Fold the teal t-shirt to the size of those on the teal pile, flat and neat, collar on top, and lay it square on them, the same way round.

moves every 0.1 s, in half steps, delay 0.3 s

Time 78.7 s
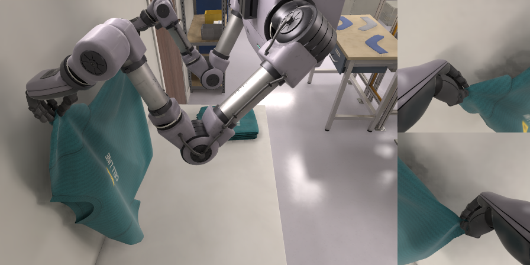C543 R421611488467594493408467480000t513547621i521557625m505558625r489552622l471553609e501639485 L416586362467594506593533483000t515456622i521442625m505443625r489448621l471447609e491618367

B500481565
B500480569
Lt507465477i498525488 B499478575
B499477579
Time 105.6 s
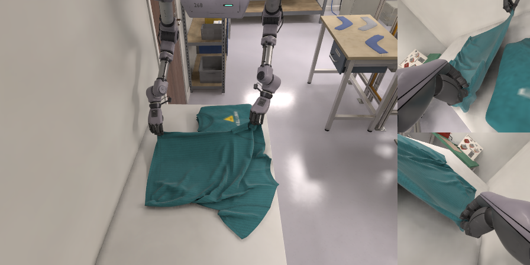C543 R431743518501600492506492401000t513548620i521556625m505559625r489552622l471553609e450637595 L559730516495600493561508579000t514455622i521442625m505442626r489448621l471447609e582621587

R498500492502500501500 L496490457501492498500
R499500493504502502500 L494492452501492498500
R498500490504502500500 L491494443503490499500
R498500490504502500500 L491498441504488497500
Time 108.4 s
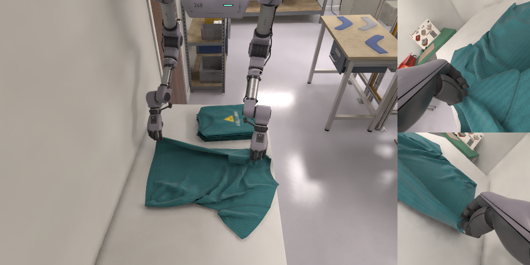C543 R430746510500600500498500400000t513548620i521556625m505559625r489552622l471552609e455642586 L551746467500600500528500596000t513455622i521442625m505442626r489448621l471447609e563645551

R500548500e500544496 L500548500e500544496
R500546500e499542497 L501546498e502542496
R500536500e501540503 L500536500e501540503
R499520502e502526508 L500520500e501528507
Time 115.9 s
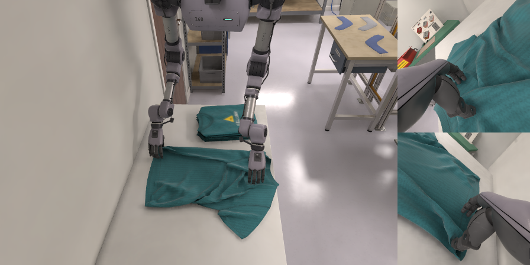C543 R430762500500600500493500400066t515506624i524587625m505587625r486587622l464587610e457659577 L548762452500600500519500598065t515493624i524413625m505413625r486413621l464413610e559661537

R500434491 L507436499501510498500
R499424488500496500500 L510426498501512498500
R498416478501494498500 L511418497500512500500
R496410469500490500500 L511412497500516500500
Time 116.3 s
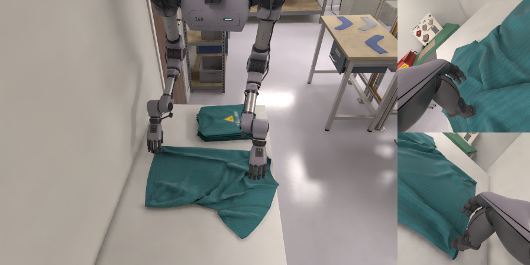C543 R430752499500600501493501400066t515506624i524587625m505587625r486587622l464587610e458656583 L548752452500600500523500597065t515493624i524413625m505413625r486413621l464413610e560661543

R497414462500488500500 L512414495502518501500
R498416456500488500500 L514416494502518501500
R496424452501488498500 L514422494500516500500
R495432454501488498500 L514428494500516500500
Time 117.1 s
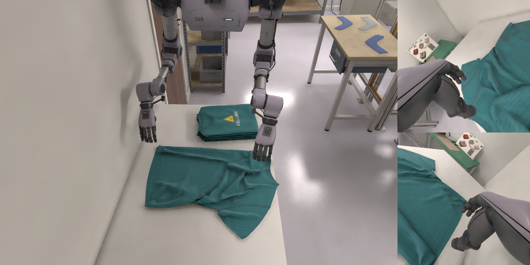C543 R429717486500600501507501400066t515506624i524587625m505587625r486587622l464587610e453656584 L553718451501600500544500590065t515493624i524413625m505413625r486413621l464413610e571658551

R498482483 L504478497500506500500
R500492491 L503490499
R499498497
R500500500
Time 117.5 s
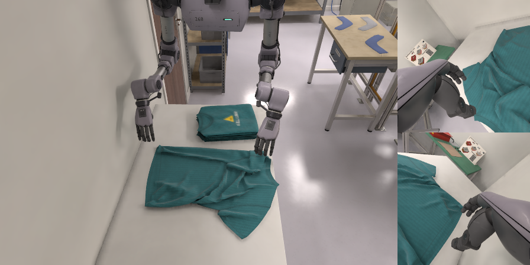C543 R428709479500600500514500401066t515506624i524587625m505587625r486587622l464587610e449658578 L555709450501600500551500586065t515493624i524413625m505413625r486413621l464413610e576658550

hold
hold
hold
L501500498
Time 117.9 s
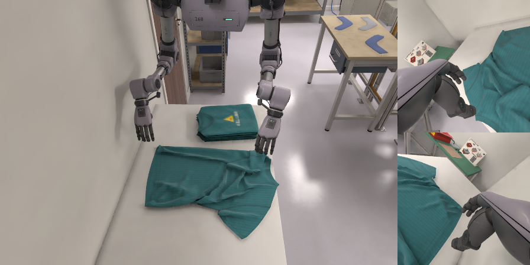C543 R428708478500600500514500401066t515506624i524587625m505587625r486587622l464587610e449658577 L555708450501600500552499585065t515493624i524413625m505413625r486413621l464413610e577658550

hold
L501500498
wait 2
R500502500 L500502500
R500510500e498510499 L500510500e501510498
R500522500e498524499 L500522500e501524498
R500534500e498538499 L500534500e503538499
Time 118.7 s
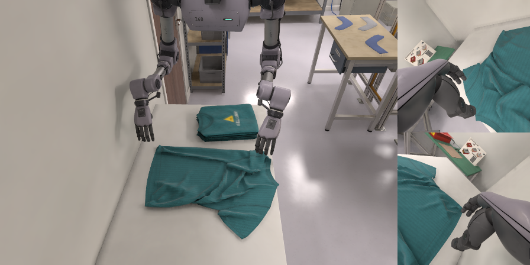C543 R428708478500600500514500401066t515506624i524587625m505587625r486587622l464587610e449658577 L556708450501600500552499585065t515493624i524413625m505413625r486413621l464413610e578658549

R500544500e500544500 L500544500e501542498
R500552500e501544498 L500554500e500542500
R500552500e501542498 L500552500e500542500
R500544500e501542498 L500544500e500542500
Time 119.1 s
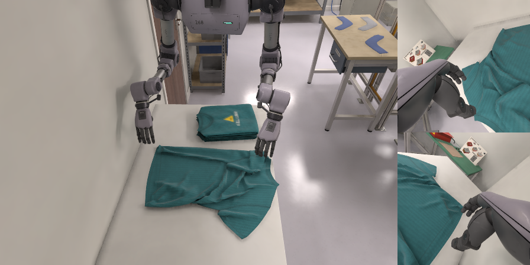C543 R428713478500600500514500401066t515506624i524587625m505587625r486587622l464587610e449663577 L556713450501600500552499585065t515493624i524413625m505413625r486413621l464413610e578663549

R500542500e500544500 L500542500e500544500
R500544500e500544500 L500544500e500544500
R500544500e500542500 L500544500e500542500
R500544500e501542498 L500544500e500542500
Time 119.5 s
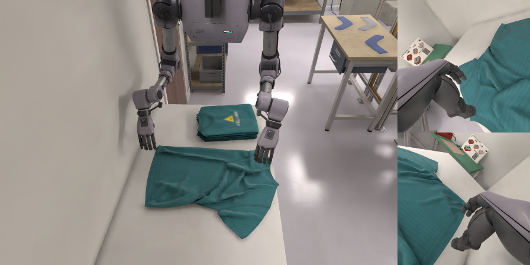C543 R428723478500600500514500401066t515506624i524587625m505587625r486587622l464587610e449672577 L556723450501600500552500585065t515493624i524413625m505413625r486413621l464413610e578672549

R500536500e500540500 L500536500e500540500
R500540500e500542500 L500540500e500542500
R500544500e500544500 L500544500e500544500
R500542500e500544500 L500542500e500542500
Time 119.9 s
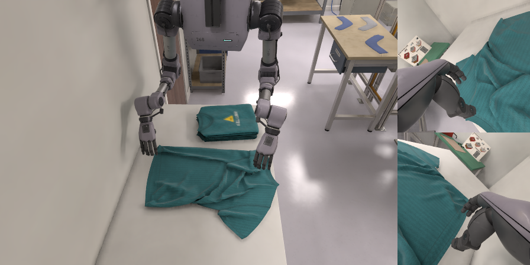C543 R428733478500600500514500401066t515506624i524587625m505587625r486587622l464587610e449681577 L556733450501600500552499585065t515493624i524413625m505413625r486413621l464413610e577681549

R500542500e500542500 L500542500e500542500
R500540500e500542500 L500542500e500542500
R500534500e497542501 L500534500e503542499
R500524500e497536501 L500522500e503536499
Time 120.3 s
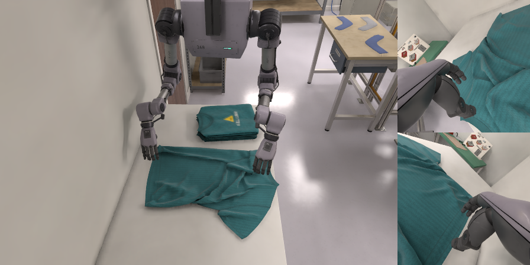C543 R428742478500600500514500401066t515506624i524587625m505587625r486587622l464587610e449690577 L556742450501600500552499585065t515493624i524413625m505413625r486413621l464413610e577690549

L500510500
hold
hold
hold
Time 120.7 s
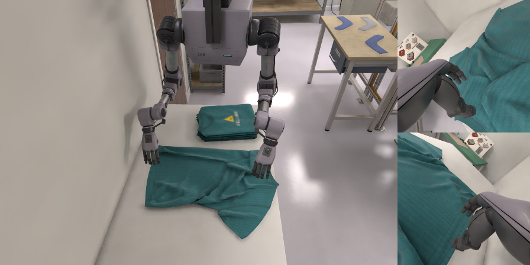C543 R428749478500600500514500401066t515506624i524587625m505587625r486587622l464587610e449699577 L556749450501600500552499585065t515493624i524413625m505413625r486413621l464413610e578699549

hold
R500498491t500501500i500499500m500499500r500499500 L494498490t500499500i500502500m500501500r500502500
R501494480t500504500i500498500r500498500l500498500 L489494478500498500500t500495500i500505500m500505500r500505500l501504500
R501490469500502500500t500512500i500494500m500497500 L486490466i500505500
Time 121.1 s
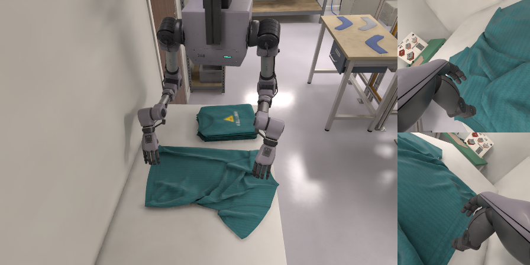C543 R428749478500600500514500401066t515506624i524587625m505587625r486587622l464587610e449699577 L556749450501600500552499585065t515493624i524413625m505413625r486413621l464413610e578699549

R503490465t500502500i500499500m500499500 L484490462500498500500t500496500i500505500m500505500r500505500l501503499
R505488457500502500500t500497500 L481490454500496500500t500496500i500504500m500505500r500504500l501503500
R502488449500504500500 L477488445499496502500t500496500l501504500
R501488437500506500500 L472488433499496502500t500490499i500505500r500502500
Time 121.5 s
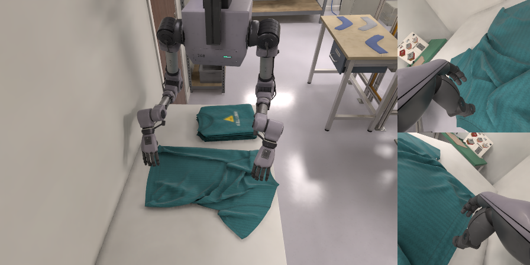C543 R428748473500600500514500401056t515513624i524583625m505585625r486586622l464585610e450700573 L553748445501600500551500586057t515489624i524418625m505417625r486417621l464417610e575701545

R503490429500506500500 L468488424500494500500t499500500i500501500l500500499
R504492423500506500500 L465492416500492500500t500501500l500500499
R505496419499506502500 L463496412500492500500l500501500
R505500417499506502500 L462500410500492500500l500500501
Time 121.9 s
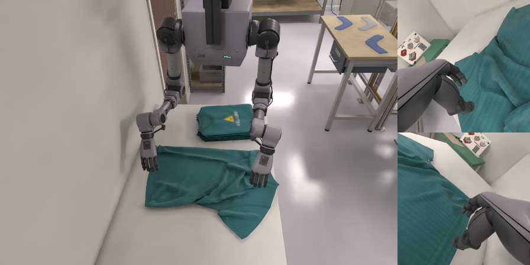C543 R429745461500600500510500401062t515509624i524585625m505585625r486586622l464585610e453703562 L548745432500600500548500588045t515482624i523423625m505422625r486421621l465421610e568703534

R505504417500508500500 L462504410500492500500
R504510425500508500500 L467510417498492499500
R505516430499506502500 L468516424497492501500
R503518438499506502500 L470518432497494501500
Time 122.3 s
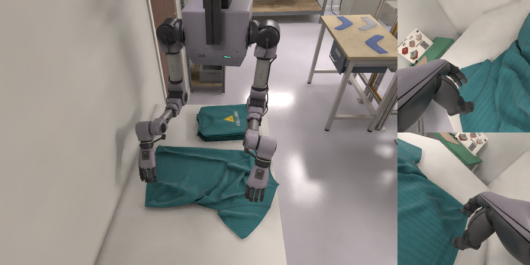C543 R430745444500600500506500400062t515508624i524585625m505585625r486586622l464585610e457703544 L540745413500600501543499590048t515485624i523422625m505422625r486421621l465421610e558703516

R503518447 L477518440498494499500
R502518458500504500500 L482518452500494500500
R501516464498504499500 L484516462500494500500
R502514470498504499500 L487514468
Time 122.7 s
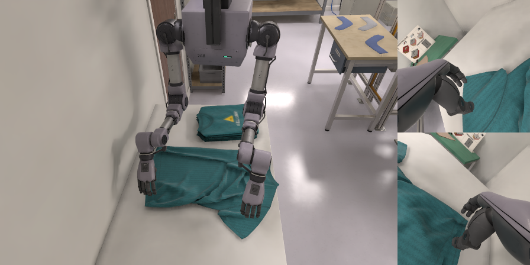C543 R430748429500600501501501400062t515508624i524585625m505585625r486586622l464585610e459700529 L533748397500600501538500592048t515485624i523422625m505422625r486421621l465421610e552698500

R502512479 L488512476497498501500
R502506488 L496506486
hold
hold
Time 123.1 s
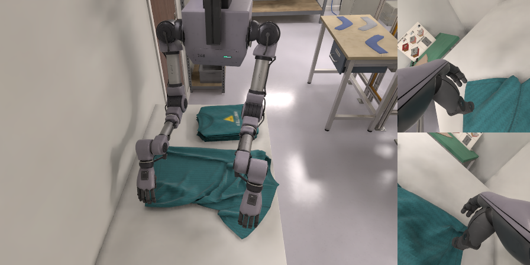C543 R431751422500600501499501400062t515508624i524585625m505585625r486586622l464585610e458698521 L530751389500600501535499594048t515485624i523422625m505422625r486421621l465421610e549694491

hold
R499506502500502500500t500503500i500497500m500497500r500497500l500498500 L498506499500498500500
R497514501t500506500m500498500r500496500l501497500 L497514496
R496522503499502502500t501521497i499490499m500495499 L498524495501498498500
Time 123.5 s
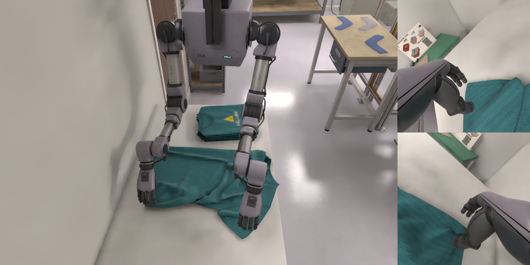C543 R431752421500600500498500400062t515508624i524585625m505585625r486586622l464585610e458697520 L530752388499600500535500594048t515485624i523422625m505422625r486421621l465421610e549694489

R496528500499504502500t500501500i500498500m500498500 L499530493501496498500
R496532503500504500500 L498532492
R495532502500504500500 L498534492498496499500
R496526503 L498528492
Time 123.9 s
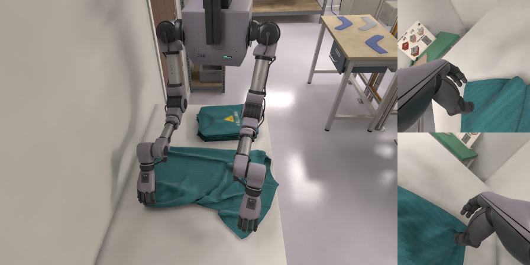C543 R430755421500600500497500400043t515521623i523578625m505581625r486582622l465582610e458697520 L530755387500600501534499594048t515485624i523422625m505422625r486421621l465421610e548693488

R497516501500502500500 L497518496
R500508500 L499508497
L500502500
hold
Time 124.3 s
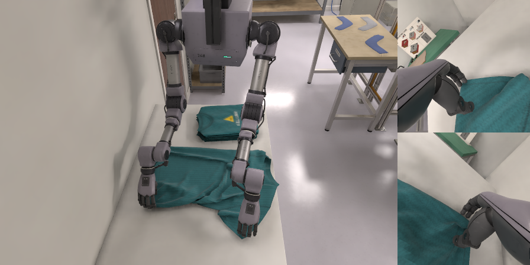C543 R430761422500600500494500400054t515513624i524581625m505581625r486582622l465582610e457697519 L529762385500600500531500595048t515485624i523422625m505422625r486421621l465421610e547691485

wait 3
R500502500 L500502500
R500506500 L500506500
R500508500 L500506500
R500506500 L500506500
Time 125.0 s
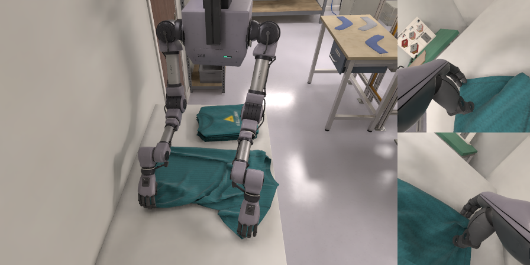C543 R430762422500600500494500400054t515512624i524581625m505581625r486582622l465582610e457697519 L529762385500600500531500595048t515485624i523422625m505422625r486421621l465421610e547691484

R500506500 L500506500
R500506500 L500506500
R500506500 L500506500
R500506500 L500506500
